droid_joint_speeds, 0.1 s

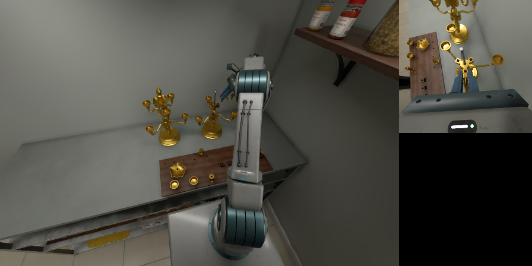R joints 21 49 -14 59 43 89 61, 665 -171 292, 9 57 -82, 99 -16 0, 11. Torso joints 604. Base. Camera 0 132 783, 65 -16 -75, -24 -97 0

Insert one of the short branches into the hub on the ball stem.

[0.00, 0.01, 0.00, -0.01, 0.00, 0.00, 0.02, 1.00, 0.000, 0.000, 0.000, 0.00]
